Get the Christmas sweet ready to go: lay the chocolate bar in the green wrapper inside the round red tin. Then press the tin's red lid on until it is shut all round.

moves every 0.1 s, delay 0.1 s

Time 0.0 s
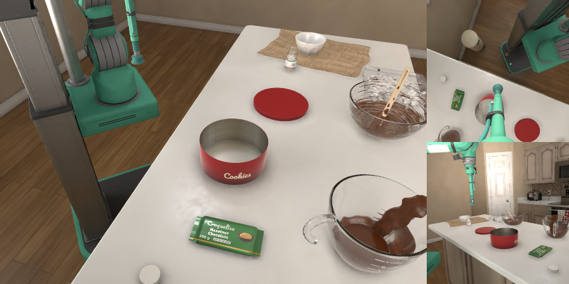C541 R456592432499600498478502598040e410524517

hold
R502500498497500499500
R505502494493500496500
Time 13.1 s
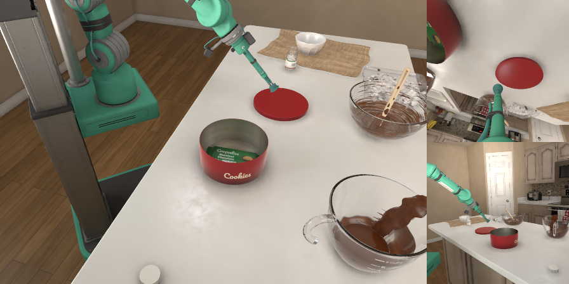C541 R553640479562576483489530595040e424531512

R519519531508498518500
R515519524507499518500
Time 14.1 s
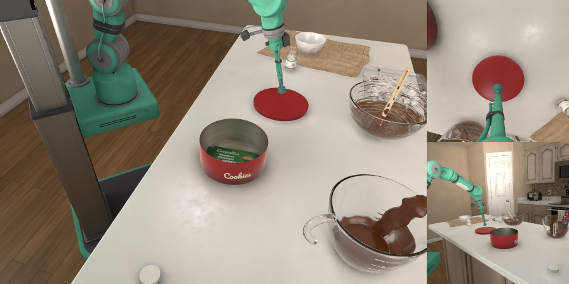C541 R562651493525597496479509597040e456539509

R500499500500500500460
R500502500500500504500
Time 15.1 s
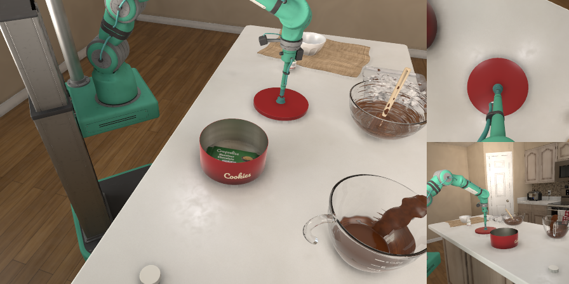C541 R563662492499600500478500598000e474551506

R500501500
R501498499
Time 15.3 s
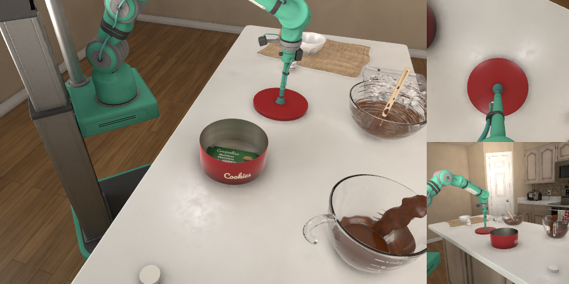C541 R562662493500600500478500598000e474551506

R500493499
R498484495
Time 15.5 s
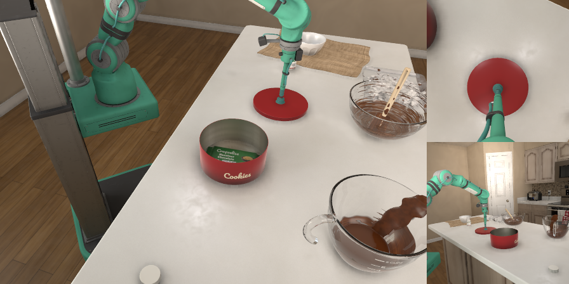C541 R562661492500600500478500598000e474551506

R494476490
R489471481
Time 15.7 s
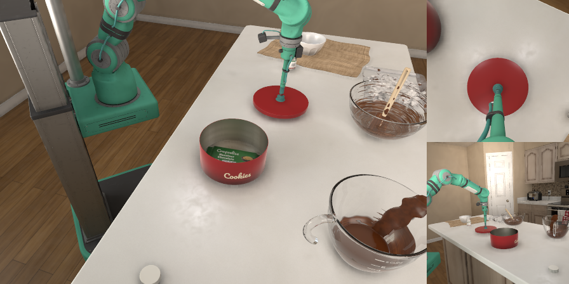C541 R562657491500600499478501598000e473550506

R483470473
R479471466
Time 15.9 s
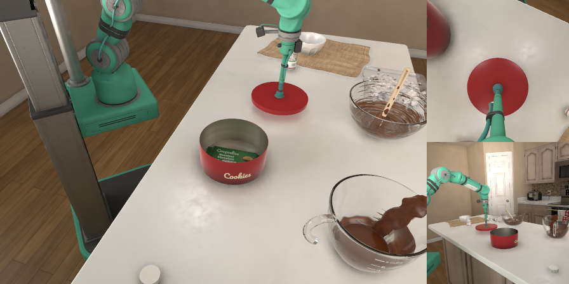C541 R559651486500600500478500598000e470547505

R476474462
R475478459
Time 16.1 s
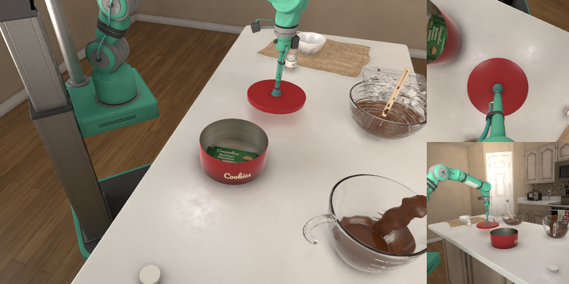C541 R554645479501600500478500598000e465544503

R475481458
R474484458
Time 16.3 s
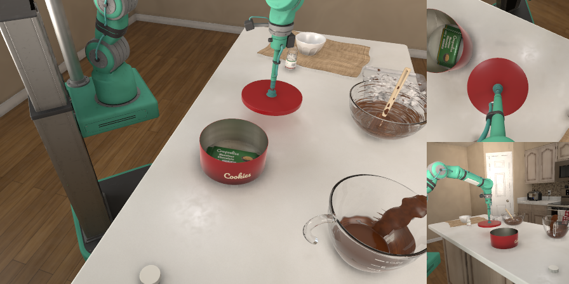C541 R548640470500600500478500598000e460541500

R473487457
R473489456
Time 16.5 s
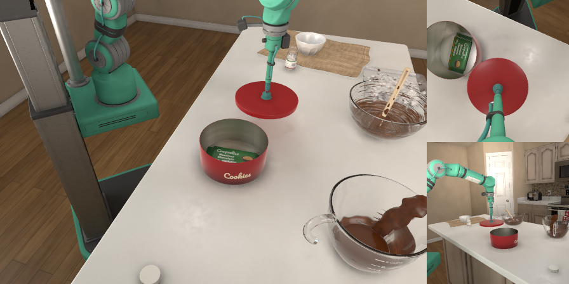C541 R542637460500600500478500598000e456539498

R473491456
R473494456
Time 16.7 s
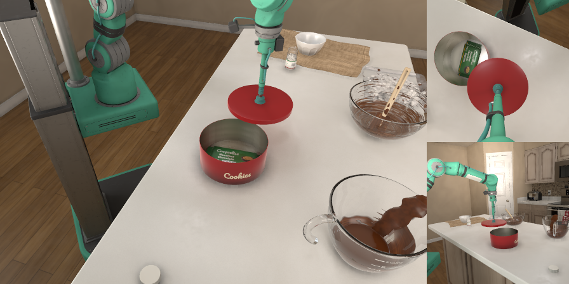C541 R535635451500600500478500598000e453538495

R473496456
R473498456
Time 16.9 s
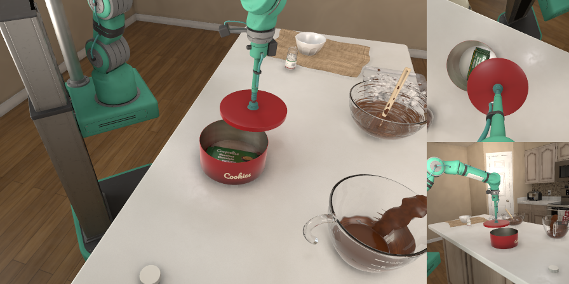C541 R529634441500600500478500598000e450538492

R474501457
R478504463
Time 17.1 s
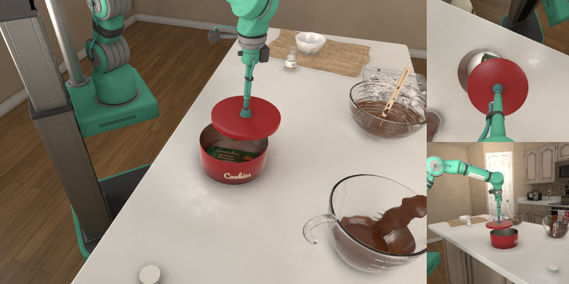C541 R523633432500600500478500598000e448538489

R483505471
R489504482
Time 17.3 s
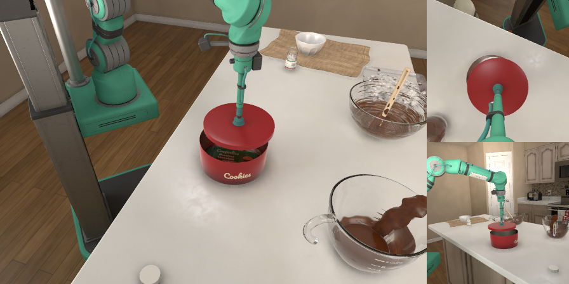C541 R518634424500600500478500598000e447538486

R495503491
R498501496
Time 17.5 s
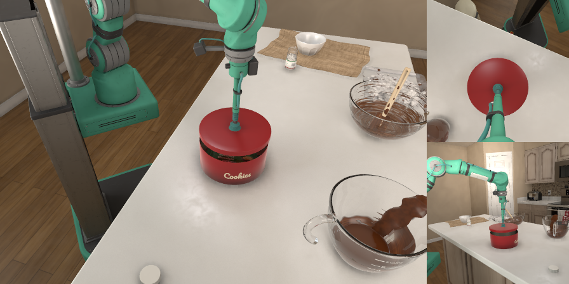C541 R516635421500600500478500598000e447539484

hold
hold
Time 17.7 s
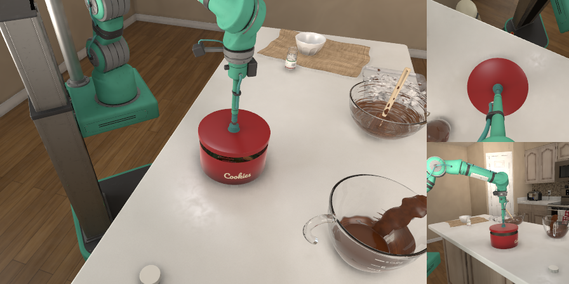C541 R516635420500600500478500598000e447539484

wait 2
R502500500
hold
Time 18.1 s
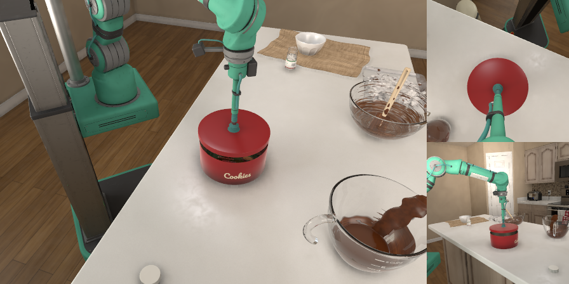C541 R516635420500600499478500598000e446539484

R502500499
hold
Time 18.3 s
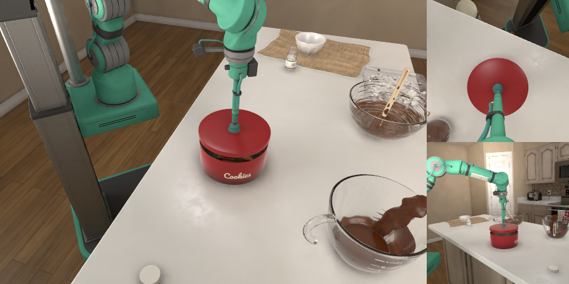C541 R516636420500600499478500598000e447539484

R501500500
hold
R500501500
R500504500
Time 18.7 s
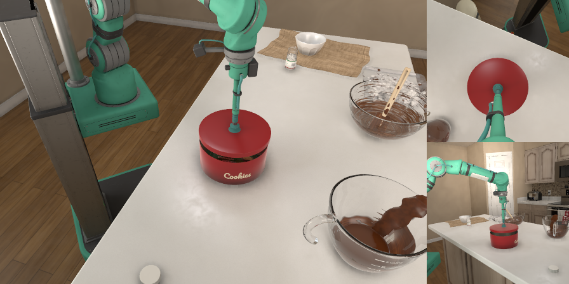C541 R516636420500600499478500598000e447539483

R500507500501501500500
R501510500
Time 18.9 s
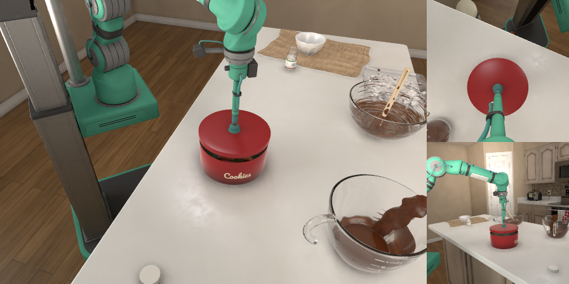C541 R516636420500600500478500598000e447539483

R501511500
R501510500
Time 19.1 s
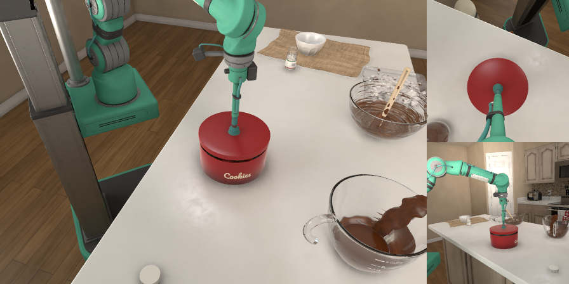C541 R516638420500600500479500598000e447539483

R501509500
R500509500
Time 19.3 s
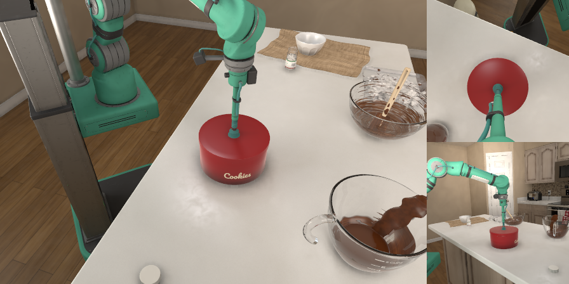C541 R516641420500600500479500598000e448540482

R500509500
R501509500
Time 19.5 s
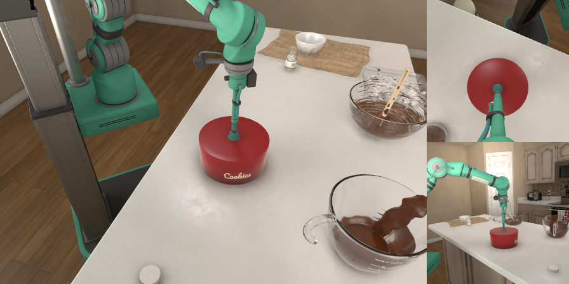C541 R516643420500600500479499598000e448540482

R501513500500500500500
R501516500
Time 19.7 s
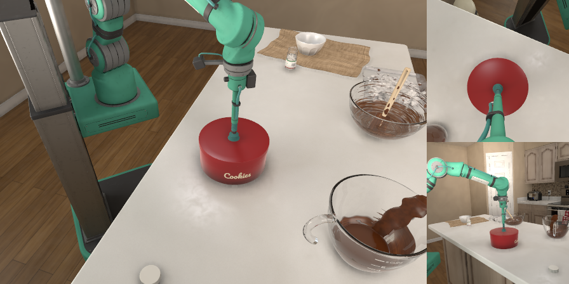C541 R516643420500600500479500598000e448540482

R501519500
R501521500
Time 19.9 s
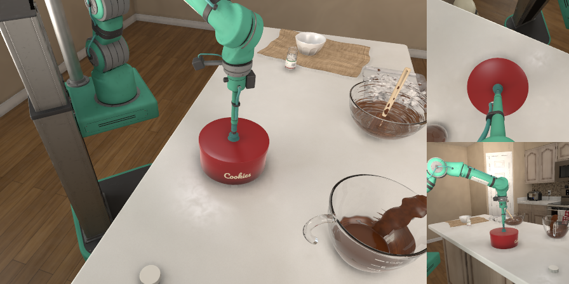C541 R516644420501600500479501598000e448540482

R501522500
hold
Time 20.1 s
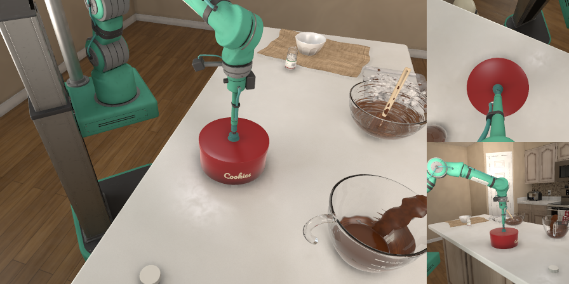C541 R516645420501600500479501598000e448540482

hold
hold
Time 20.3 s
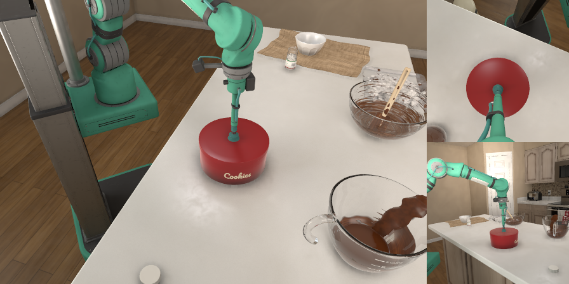C541 R516645420501600499479501598000e448541482

hold
R501508500
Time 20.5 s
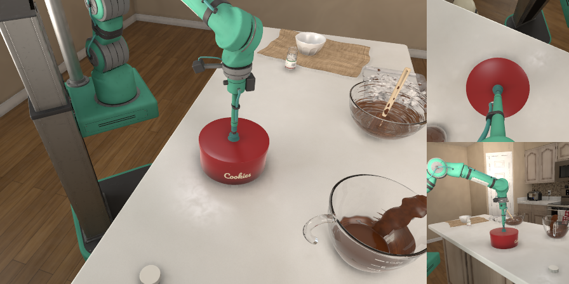C541 R516645420501600499479501598000e448541482

R501500500
R501496500
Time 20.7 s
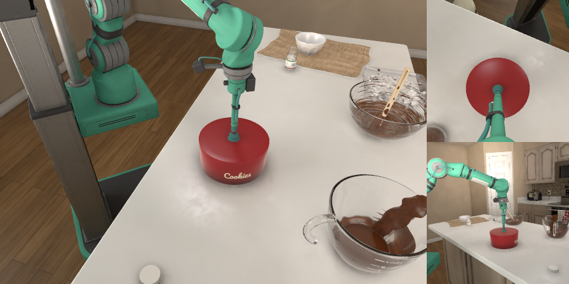C541 R516646420500600500479500598000e448541482

R501494500
R501494500
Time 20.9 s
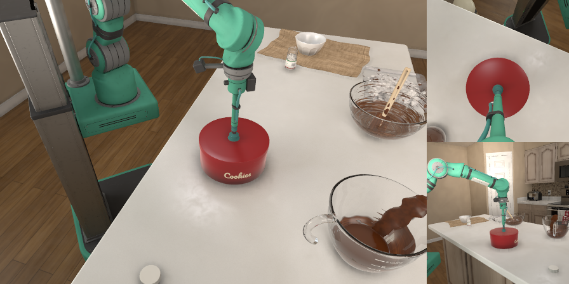C541 R516645420500600500479500598000e448541482

hold
hold
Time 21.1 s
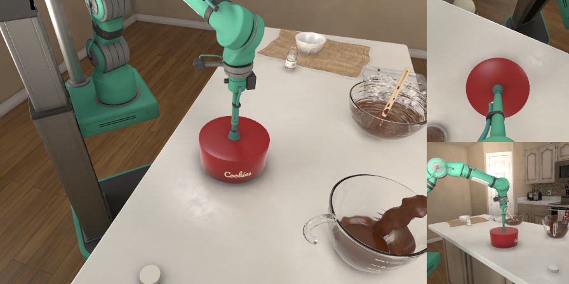C541 R516644420500600500479500598000e448540482

hold
R500502500
R500504500500500500530
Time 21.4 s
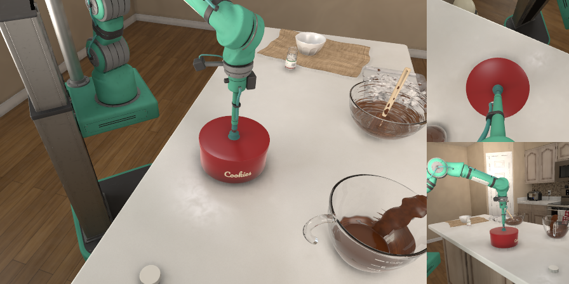C541 R516644420500600500479500598000e448540482

R501503499
hold
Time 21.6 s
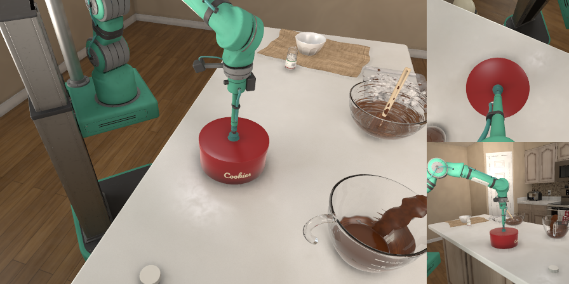C541 R516645420500600500479500598000e448540482

R501500500
hold
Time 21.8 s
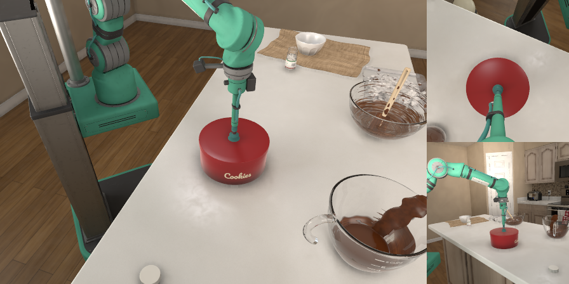C541 R516645420500600500479500598000e448541482

hold
hold
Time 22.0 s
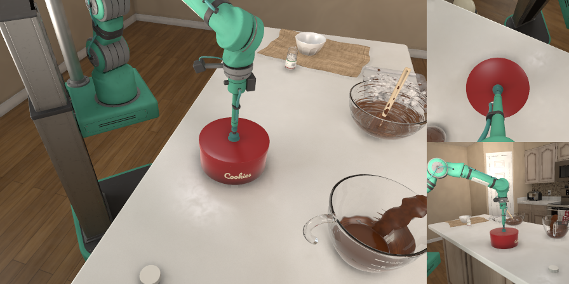C541 R516645420500600500479500598000e448541482

hold
hold
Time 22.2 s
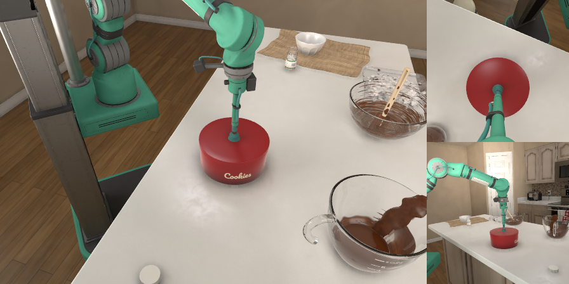C541 R516645420500600500479500598040e448540482

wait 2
R499498501499500499500
R499495501497500497500
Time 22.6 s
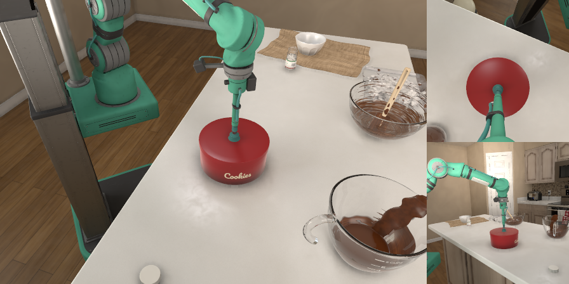C541 R516645420500600500479500598040e448540482

R499488501494500494500
R499482501491500490500
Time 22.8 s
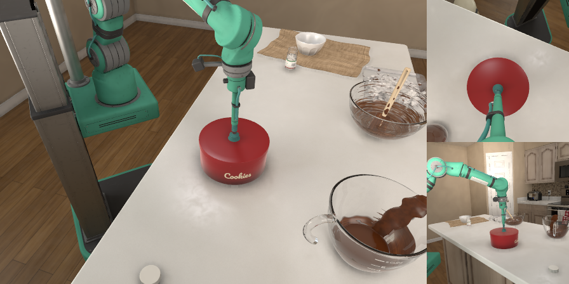C541 R516644420502600498479503598040e446539484

R499476501489500488500
R499474502489500488500
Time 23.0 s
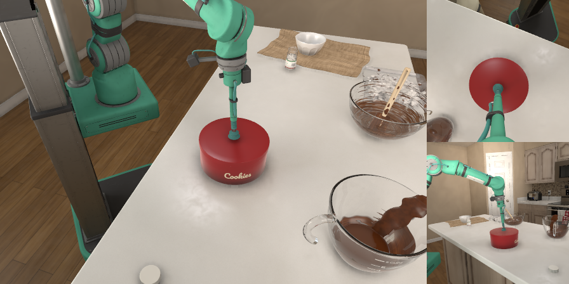C541 R516641420509599491479510597040e441536489

R499473502490500488500
R498473502490500488500
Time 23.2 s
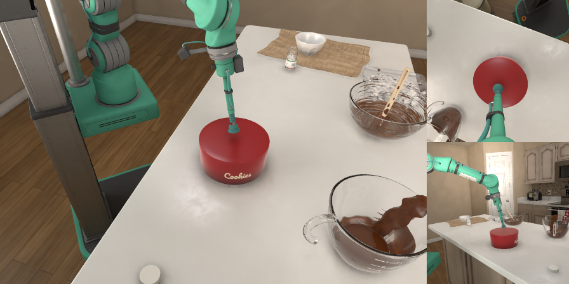C541 R516635420518597483481520596040e434532495

R498473502489500488500
R498473502489500488500
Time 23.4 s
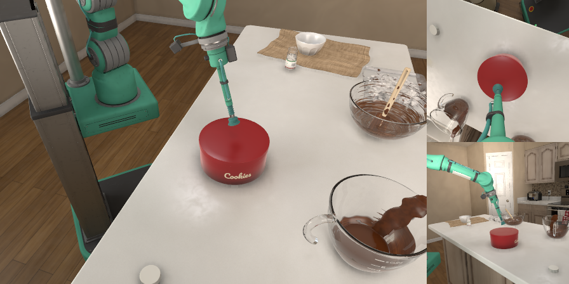C541 R515629421527593476483529594040e427530501

R497473503489500488500
R497474503489500489500
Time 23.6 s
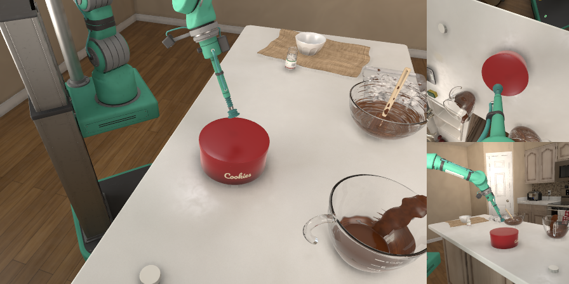C541 R515624421535588468486539591040e420528508

R497474504490500489500
R496476503490500488500
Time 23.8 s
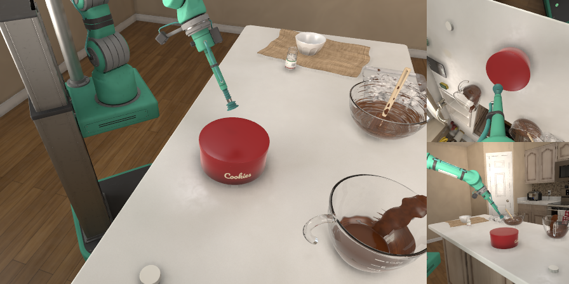C541 R514618422543581461490547587040e413528514

R496480503489500488500
R497484503489500489500
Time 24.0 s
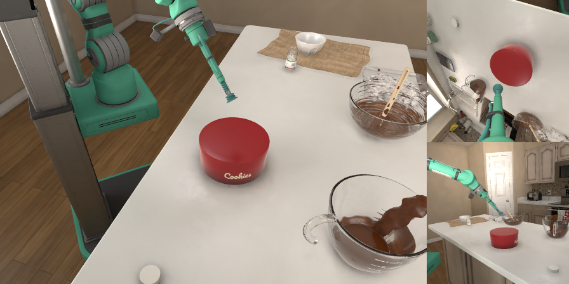C541 R513613422550574455494555584040e407528519

R499490502491500490500
R500495501494500493500
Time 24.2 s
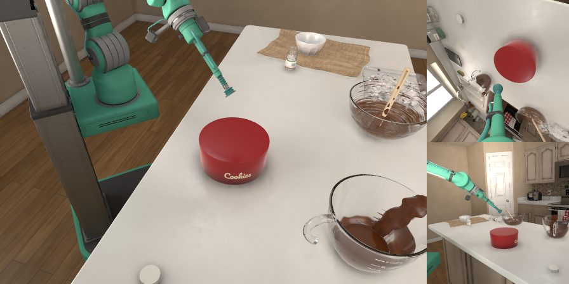C541 R513609423555566449499562579040e402529523

R500498500497500496500
hold
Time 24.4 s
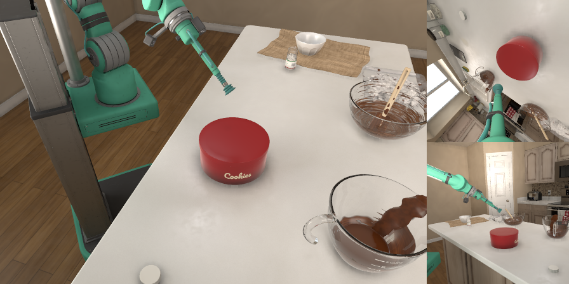C541 R512608423559560446503565576040e400530526

hold
hold
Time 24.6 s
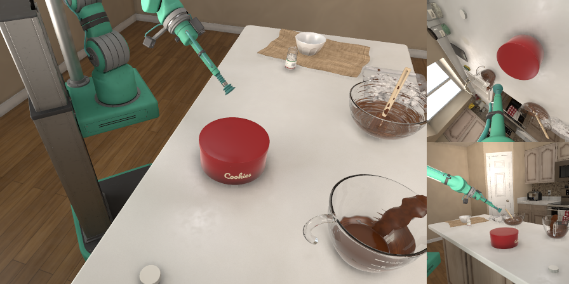C541 R512608423560558445504566575040e400530526

hold
hold
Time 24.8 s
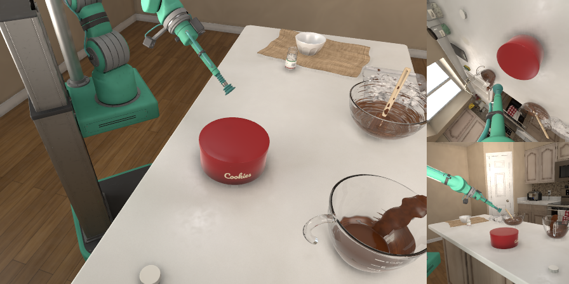C541 R512608423560558445504566575040e400530526

hold
hold
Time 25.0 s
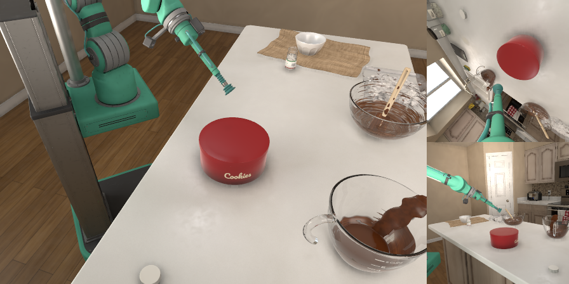C541 R512608423560558445504566575040e400530526

hold
hold
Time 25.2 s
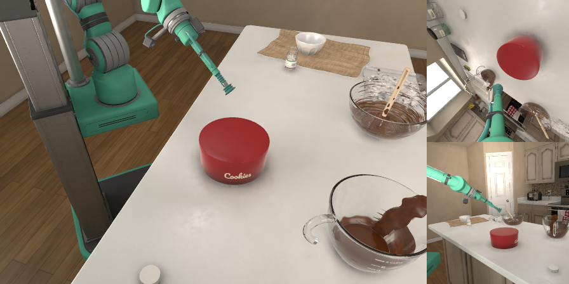C541 R512608423560559445504566575040e400530526

hold
hold
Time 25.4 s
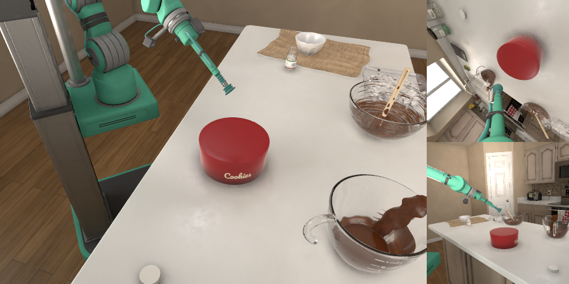C541 R512608423560559445504566575040e400530526

done
